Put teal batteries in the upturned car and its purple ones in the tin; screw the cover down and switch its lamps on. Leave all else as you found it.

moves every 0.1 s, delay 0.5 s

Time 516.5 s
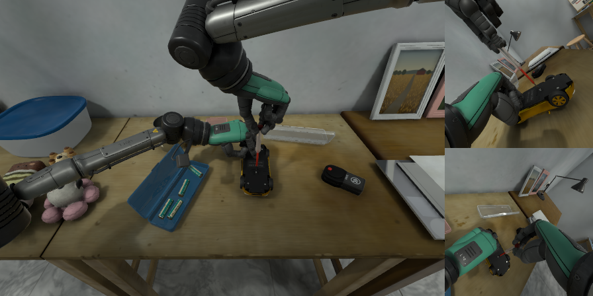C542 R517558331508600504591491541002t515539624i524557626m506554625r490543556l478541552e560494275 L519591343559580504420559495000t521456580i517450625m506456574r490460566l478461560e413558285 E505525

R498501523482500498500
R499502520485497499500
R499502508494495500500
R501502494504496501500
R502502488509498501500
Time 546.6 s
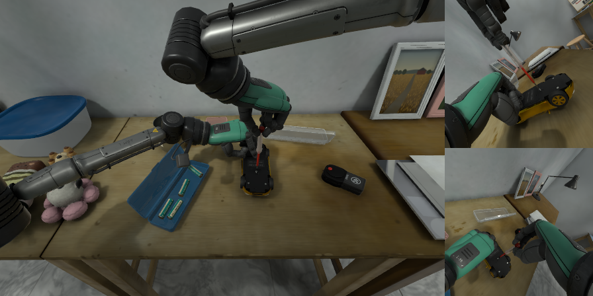C542 R517558329511598514592484537001t515539624i524557625m506554625r490543556l478541551e562497277 L519591343559580504420559495000t521456580i517449625m506456574r490460566l478461560e413558285 E505525

R498502519485503498500
R499502508494505499500
R501501495504503500500
R502501489509501501500
R502501490507500502500
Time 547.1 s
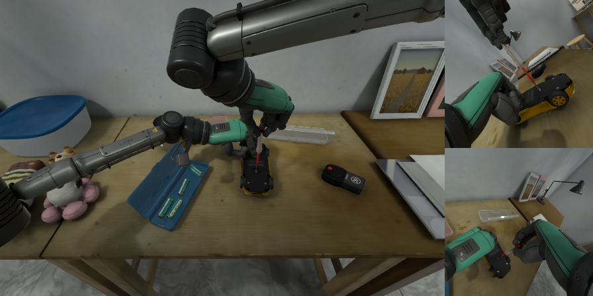C542 R517558331511599509588486545001t515539624i524557625m506554625r490543556l478541551e564496275 L519591343559581504420559496000t521456580i517450625m506456574r490460566l478461560e412558285 E505525

hold
hold
hold
R499502507495500499500
R498502512491501498500 Li499497500
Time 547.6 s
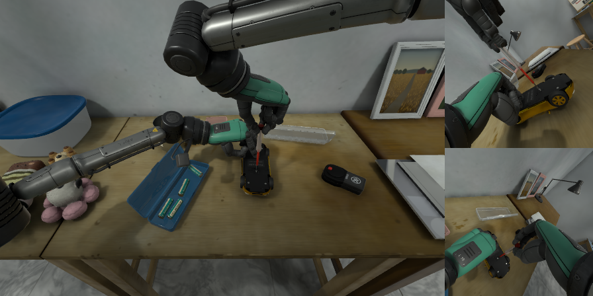C542 R517558331512599507590487541001t515539624i524557625m506554625r490543556l478541551e561498277 L519591343559581504420559495000t521456580i517450625m506456574r490460566l478461560e412558285 E505525

R498502511492503499500
R499502505497505499500
hold
R500501497502502500500
R502502487509501502500e511490494
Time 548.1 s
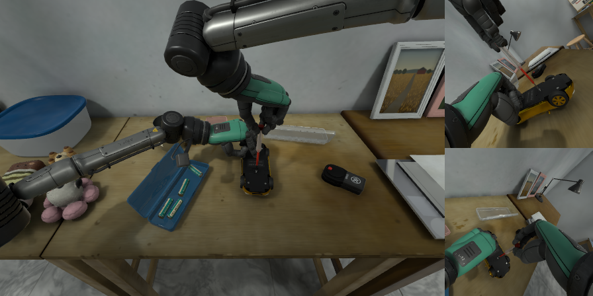C542 R517558332511599504590488542001t515539624i524557625m506554625r490543556l478541551e561498277 L519591343559581504420559496000t521456580i517450625m506456574r490460566l478461560e412558285 E505525

R503502478516499503500
R503502480514494502500
R502502491506490500500
hold
R500501503498497499500
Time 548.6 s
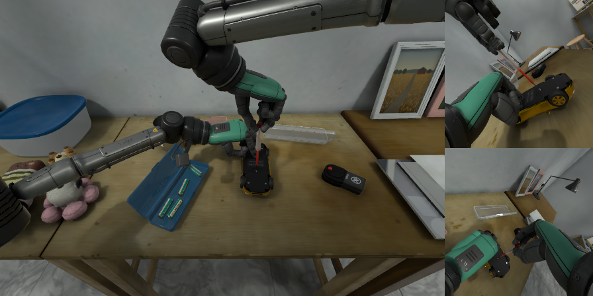C542 R517558333512599501592488537001t515539624i524557625m506554625r490543556l478541551e557499278 L519591343559581504420559495000t521456580i517449625m506456574r490460566l478461560e412558285 E505525

R498501513490499499500
R497501522483500498500
R497502519486503498500
R498502508494505499500
R501501495503504500500
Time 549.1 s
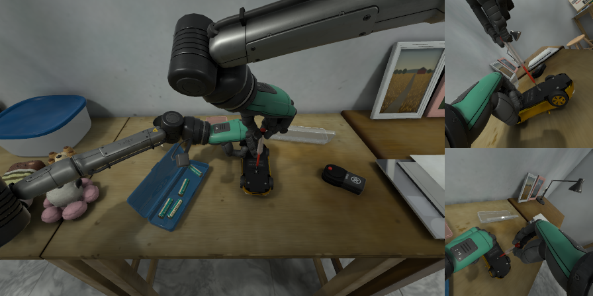C542 R517558328510598517589484543001t515539624i524557625m506554625r490543556l478541551e565495274 L519591343559581504420559495000t521456580i517449625m506456574r490460566l478461560e412558285 E505525

R502501488508501501500
R502501490508500501500
hold
R500501500 Li500498500
hold
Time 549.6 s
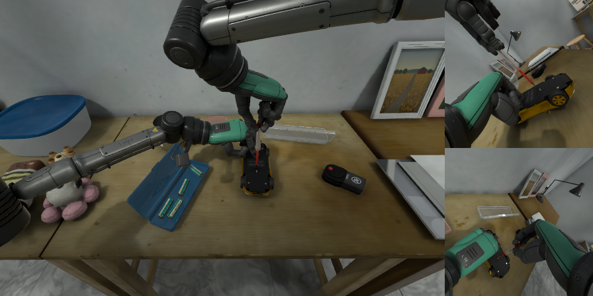C542 R517558333512599500590489542001t515539624i524557625m506554625r490543556l478541551e559498277 L519591343559580504420559495000t521456580i517449625m506456574r490460566l478461560e412557284 E505525

hold
R500501499500494500500
R500501499500487500500e511494495
R501501498500479500500 Li499498500
R502501498500472500500
R502501498500464500500e539497487
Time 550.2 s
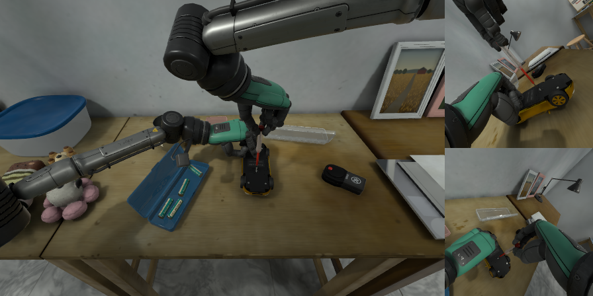C542 R517558331511599508590486541001t515539624i524557625m506554625r490543556l478541551e562497276 L519591343559580504420559495000t521456580i517449625m506456574r490460566l478461560e412558285 E505525

R503501498500457500500
R503501498500451500500e555505478
R503501499500448501500
R503501500500446501500t501508498e557519472
R503501501500446501500
